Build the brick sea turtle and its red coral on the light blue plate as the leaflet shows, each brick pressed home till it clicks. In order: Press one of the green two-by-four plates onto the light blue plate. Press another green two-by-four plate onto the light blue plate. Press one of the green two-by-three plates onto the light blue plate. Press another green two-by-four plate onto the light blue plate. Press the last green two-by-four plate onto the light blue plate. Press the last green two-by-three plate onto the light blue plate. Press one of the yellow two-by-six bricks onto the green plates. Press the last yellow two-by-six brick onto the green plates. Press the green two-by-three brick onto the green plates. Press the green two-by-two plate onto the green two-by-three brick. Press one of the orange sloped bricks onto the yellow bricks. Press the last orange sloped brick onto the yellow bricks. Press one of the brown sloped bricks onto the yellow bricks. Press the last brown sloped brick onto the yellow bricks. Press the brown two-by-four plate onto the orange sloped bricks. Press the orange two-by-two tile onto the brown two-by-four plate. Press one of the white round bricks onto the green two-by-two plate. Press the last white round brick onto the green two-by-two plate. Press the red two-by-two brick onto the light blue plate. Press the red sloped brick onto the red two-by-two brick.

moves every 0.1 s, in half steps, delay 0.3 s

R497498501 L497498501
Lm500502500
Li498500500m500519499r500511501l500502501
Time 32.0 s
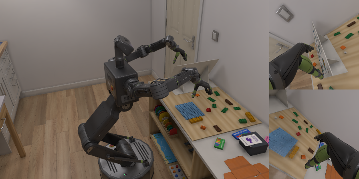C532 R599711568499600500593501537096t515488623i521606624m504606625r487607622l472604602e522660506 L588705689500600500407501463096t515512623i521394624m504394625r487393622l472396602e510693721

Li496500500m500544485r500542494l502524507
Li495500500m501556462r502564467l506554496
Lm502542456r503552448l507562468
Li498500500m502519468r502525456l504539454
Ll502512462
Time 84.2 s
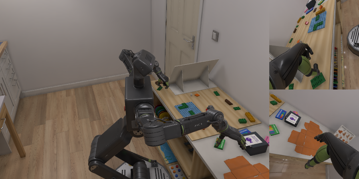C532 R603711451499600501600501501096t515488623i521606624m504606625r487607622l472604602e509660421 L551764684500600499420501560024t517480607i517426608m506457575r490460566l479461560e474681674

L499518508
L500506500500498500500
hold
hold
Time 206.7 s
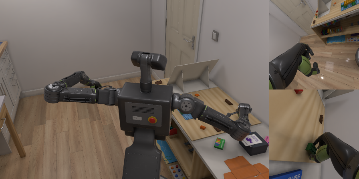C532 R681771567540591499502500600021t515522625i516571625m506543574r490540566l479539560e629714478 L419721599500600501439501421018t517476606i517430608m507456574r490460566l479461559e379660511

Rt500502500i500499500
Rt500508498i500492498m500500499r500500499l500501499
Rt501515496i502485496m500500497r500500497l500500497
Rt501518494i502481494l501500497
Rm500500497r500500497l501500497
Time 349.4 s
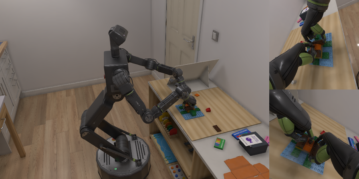C532 R591762605491598519597504526037t513513624i513584625m507545563r490542556l478542551e510748562 L586761624490599496431496573000t533422594i530390621m505459564r491462559l478463554e526717702

R501482503
R501482503499500502500 Li495505501
R499488502499500502500
R502492501
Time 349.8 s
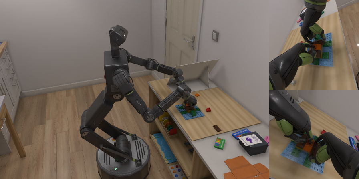C532 R591761605487597518596508526037t513513624i513585625m507545563r490542556l478542551e513746562 L586761624490599496431496573000t533422594i529389622m505459564r491462559l478463554e526717702

R504494501501500503500 L496536505
R504494501
R502496501t503540488i507459489r499501500 Li496507503
hold
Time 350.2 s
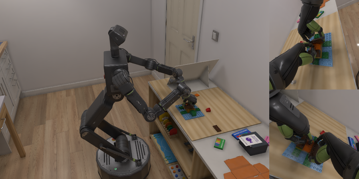C532 R591758605487597518596509526037t514513624i513584625m507545563r490542556l478542551e514745562 L585761624490599496431496573000t533422594i529388620m505459564r491462559l478463554e526717702

Li496508503
hold
Li496509503
L495532507
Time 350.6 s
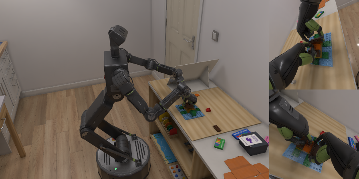C532 R591758605486597518596509525037t513513624i515584625m507545563r490543556l478542551e514745562 L585761624490599496431496573000t533422594i528388620m505459564r491462559l478463554e526717702

L495522507i497509503
R501500503 L495508507
R503500499 L496496505i497511504
R501498496t506540489 L495484507
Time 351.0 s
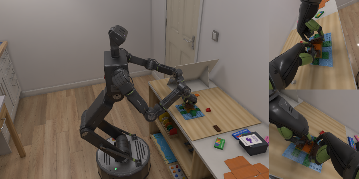C532 R591758604486597518596509525037t513513624i515584625m507545563r490543556l478542551e514745562 L585761624490599496431496573000t533422594i528388620m505459564r491462559l478463554e527717702

R502496494503500497500 L495474509
R503494497508500494500 L491460514i499506502e509474510
R507494498513500492500 L485448526i502496499
R509494499516500491500 L479434535i503493497
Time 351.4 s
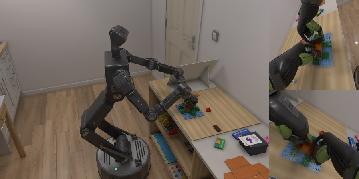C532 R592758604486597519596509526037t513513624i517584625m507545563r490543556l478542551e514745562 L585759625486599501431490572000t533422594i526396623m505459564r491462559l478463554e528714702

R509494499514500490500 L485410526i503492497
R508494501511500493500 L487390519
R504496499506500496500 L479386531500498500500
Rt506540489i503459489 L465396551501494498500
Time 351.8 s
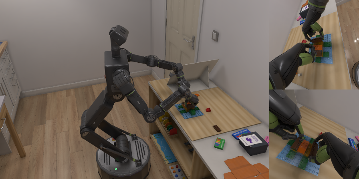C532 R594757604491596528597501526037t514513624i517584625m507545563r490543556l478542551e512747561 L582747631486599502431488571000t533422594i528393622m505459564r491462559l478463554e529708708

L451414574501490498500e478464571
L440432589499490497500e462474586
L434454598499488497500
L432470604501488498500
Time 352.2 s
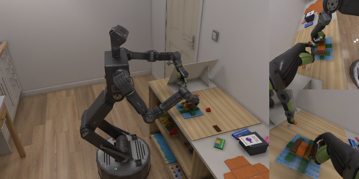C532 R596757604494595532596497526037t515513624i517584625m507545563r490543556l478542551e511747561 L577724639487599502429489569000t533422594i529390621m505459564r491462559l478463554e527699718

L430484605501486498500
L428492604499486496500
L427496606499486496500
Rt506540489 L427500606501486496500
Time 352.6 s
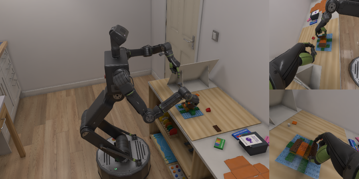C532 R596756604494595532596497526037t516512624i518584625m507545563r490543556l478542551e511747561 L564715660490599501423492563000t533422594i529390621m505459564r491462559l478463554e514697738

L430500605501484496500
L430500605501484496500
L428498604501484496500
L429498602501486496500
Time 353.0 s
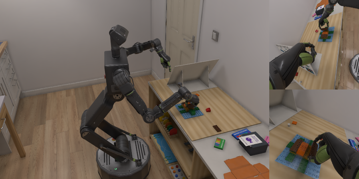C532 R596756604494595532596497526037t517512624i518584625m507545563r490543556l478542551e511747561 L549715683494600500416495554000t533422594i529390621m505459564r491462559l478463554e489694756

L429498602501486496500
L431498603501486496500e326396478
L430496605501486496500e346414455
L432496604501488496500e364440447
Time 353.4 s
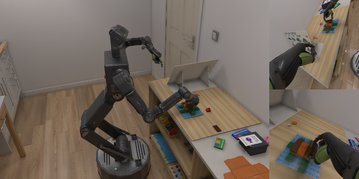C532 R596756604494595531596497526037t518512624i518584625m507545563r490543556l478542551e511747561 L534715706497600499410498544000t533422594i529390621m505459564r491462559l478463554e451678763

L433500602501488496500e386462444
R498500499 L439508591501490498500
L454526565503494499500
L475536536503496499500
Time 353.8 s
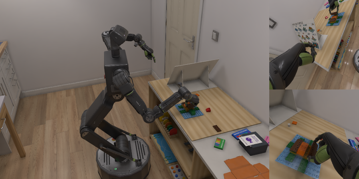C532 R595756604494595531596497526037t518512624i518584625m507545563r490543556l478542551e511747561 L520715728500600500406500535000t533422594i529390621m505459564r491462559l478463554e422664753

L489524513
hold
hold
hold
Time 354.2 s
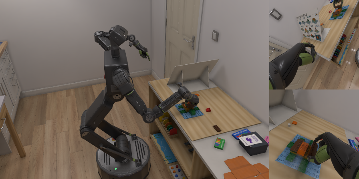C532 R595756604494595531596497526037t518512624i518584625m507545563r490543556l478542551e511747561 L512720740502600500405502531000t533422594i529390621m505459564r491462559l478463554e414663748

L501498498
R501500498
hold
R501500498
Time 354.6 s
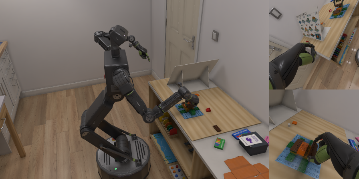C532 R595756604494595531596497526037t518512624i518584625m507545563r490543556l478542551e511747561 L512721741502600501405502531000t533422594i529390621m505459564r491462559l478463554e414663748

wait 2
R495500507490500499500
R493502514480502497500
R493506514482502498500
R495514507490500499500
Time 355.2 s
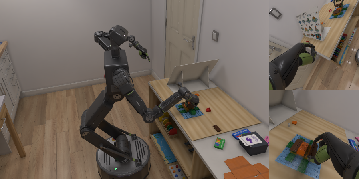C532 R595757604494595531597498526037t518512624i518584625m507545563r490543556l478542551e511747561 L512721741502600501405502531000t533422594i529390621m505459564r491462559l478463554e414663748

R497516503
R497514503
R499510502500500500500
R500508500
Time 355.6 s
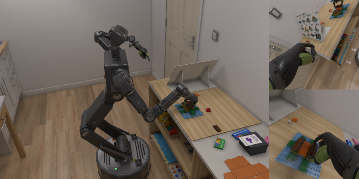C532 R594759607496598520597499526037t518512624i518584625m507545563r490543556l478542551e511747563 L512721741502600500405502531000t533422594i529390621m505459564r491462559l478463554e414663748

R500504500
hold
hold
hold
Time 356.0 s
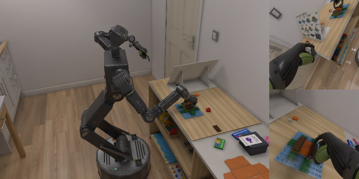C532 R594761607496598520597499526037t518512624i518584625m507545563r490543556l478542551e511748563 L512721741502600501405502531000t533422594i529390621m505459564r491462559l478463554e414663748

hold
R501500498
R501502498t502541488
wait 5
R499504497
R499510497
R499516497
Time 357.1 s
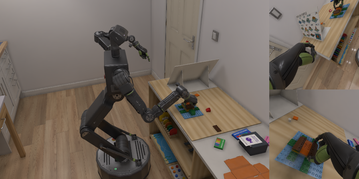C532 R594762607496598520597499526037t518512624i518584625m507545563r490543556l478542551e511748563 L512721741502600501405502531000t533422594i529390621m505459564r491462559l478463554e414663748

R499520497
R499526497
R501530498
R501534498t501540489
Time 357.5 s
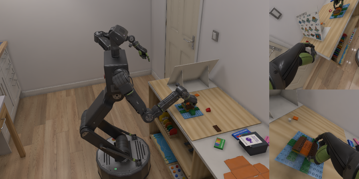C532 R594762607497598520597498526037t518512624i518584625m507545563r490543556l478542551e510748563 L511721741502600501405502531000t533422594i529390621m505459564r491462559l478463554e414663748

R499538497
R499540497
R499542497
hold
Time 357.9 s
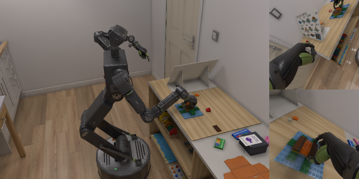C532 R594763607498598521597497526038t518512624i518583625m507545563r490543556l478542551e510748563 L511721741502600501405502531000t533422594i529390621m505459564r491462559l478463554e414663748

hold
R497540497
R497542497
R497544497
R497546497
hold
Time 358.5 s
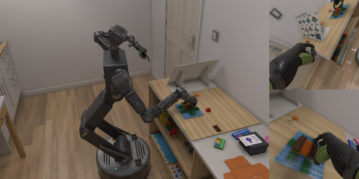C532 R595763607498598521597497526038t519511624i518583625m507545563r490543556l478542551e510748563 L511721741502600501405502531000t533422594i529390621m505459564r491462559l478463554e415663749

R497546497496500505500
R497546497
R497546497
hold
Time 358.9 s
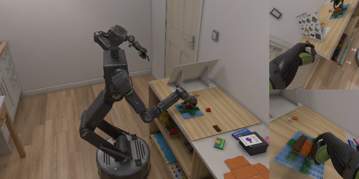C532 R595764607498598521597496526038t519511624i518582625m507545563r490543556l478542551e510748563 L511721741502600501405502531000t533422594i529390621m505459564r491462559l478463554e415663749

hold
R497524497
R497506497
R496504499
hold
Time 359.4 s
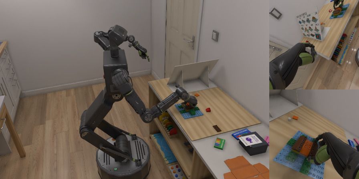C532 R595764607497598521597497526038t519511624i518583625m507545563r490543556l478542551e510748563 L511721741502600501405502531000t533422594i529390621m505459564r491462559l478463554e415663749

hold
R497506497
hold
hold
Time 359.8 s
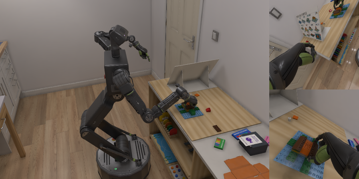C532 R595764607497598520597498525038t518511624i518583625m507545563r490543556l478542551e510748563 L512721741502600501405502531000t533422594i529390621m505459564r491462559l478463554e414663748

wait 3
R497504497t500522497i500479497
R497502497t500499500i500499500
R499496497t500498500i500502500
R499486496t501496500i501504500
R501470496501500503500t500490499i500509500m500499503r500499502l500499501
R502460494503502503500t499492500i499509500m500499506r501497503l501498505
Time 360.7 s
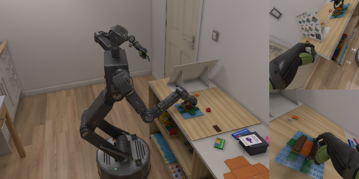C532 R594763607496598520597498526040t517509624i517584625m507545563r490543556l478542551e510748563 L512721741502600501405502531000t533422594i529390621m505459564r491462559l478463554e414663748

R501472496t498496500i498503500r500498506l500499503
R499490497t498502500i498498500m500500506r500499504l501498505
Rm500500506r500500503l500500503
Rt499502500r500500502
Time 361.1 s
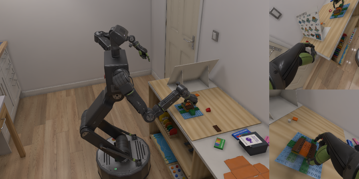C532 R594758607495598521597500525053t517501624i517593625m507544567r490541558l478541553e512746563 L512721741502600501405502531000t533422594i529390621m505459564r491462559l478463554e414663748

Rt499507500i499493500r500500504l501499503
R501498498t500514500i500486500
R501496498i500487500
Rt500512500i500488500r500500501
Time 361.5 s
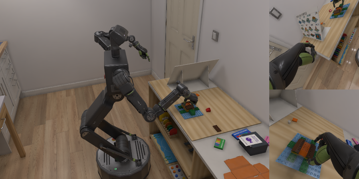C532 R594757607495598521597500525049t515503624i515590625m507544574r490540563l478540557e512746563 L512721741502600501405502531000t533422594i529390621m505459564r491462559l478463554e414663748

Rt500509500i500488500
Rt500508500i500489500
Rt500508500i500489500
Rt500509500i500496500
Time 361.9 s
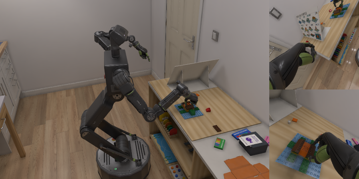C532 R594757607495598521597500525026t515518624i515574625m507544574r490540566l479539559e513746563 L512721741502600501405502531000t533422594i529390621m505459564r491462559l478463554e414663748

Rt500510500i500495500
Rt500502499i500496499
Rt501512496i503483495m500500498r500501498l500501498
Rt500502499i500497499m499500500r500501500l500501500
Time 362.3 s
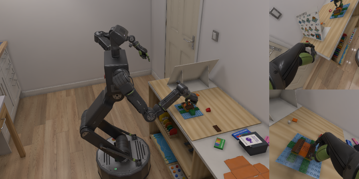C532 R594757607495598521597500525011t515528624i515564625m507544574r490540566l479539559e513746563 L512721741502600501405502531000t533422594i529390621m505459564r491462559l478463554e414663748

Rt501515495i502487495m500500498r500500499l500500499
Rt499496503i498508503m500500501r500500501l500500501
Rt500503500i500497500
R499500497t501506498i501493498m500500497r500500497l501500497
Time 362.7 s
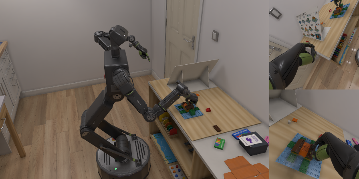C532 R594757607495598521597500525000t516536622i517554623m506544573r490541565l479540559e513746563 L512721741502600501405502531000t533422594i529390621m505459564r491462559l478463554e414663748

R499506497t500497501i499505501m500500501r500500501l500500501
R499510497i499508502
R501514498m500500502r500500502l500500502
R501518498m500500501r500500501
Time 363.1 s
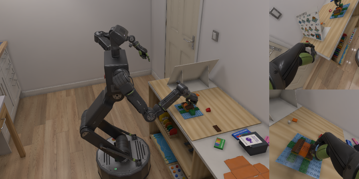C532 R594757607495598521597500525000t516540622i517551623m507544572r490540564l479539558e512747563 L512721741502600501405502531000t533422594i529390621m505459564r491462559l478463554e414663748

R498528499499498502500i499504501
R496538499i499506502
R496546499i499507502
R496548499t500501500
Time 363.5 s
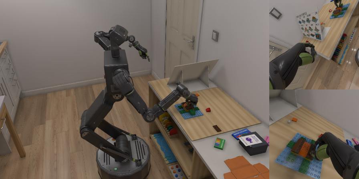C532 R595758607496598521597498525000t515534624i517555624m507544574r490540566l479539560e512747563 L512721741502600501405502531000t533422594i529390621m505459564r491462559l478463554e414663748

R496550499t500505499i499502501m500500499r500500499l500500499
Rt500510497i500497499m500500497r500500497l500500497
Rt501515495i501492497
Rt501516495i501491497m500500497r500500497l501501497
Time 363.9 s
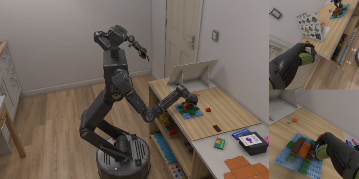C532 R595759606497598522597497525000t515534624i517555623m507544574r490540566l479539560e512747563 L511720740502600501405502531000t533422594i529390621m505459564r491462559l478463554e415663749

Rt501517495i501492498m500500497r500500497l501501498
Rt500512496i502490496m500500497l501501498
Rm500500497r500500497l500500498
R498536499t499507498i501494497m500500497l500500498
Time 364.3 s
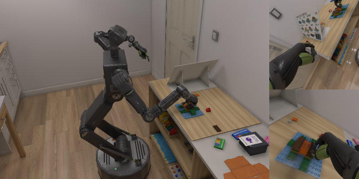C532 R595760606496598522597498526000t517542621i517552622m507544571r490540563l479540556e512747563 L511721740502600501405502531000t533422594i529390621m505459564r491462559l478463554e415663749

R498508499t499503500i500498499m500500497r500501497l500500498
R500482500t498500501i499500500m500500497r500501497l500501498
R500476500t499498502i500501501m500500497
Rt499492502i499507502m500498506r500499504l501498505
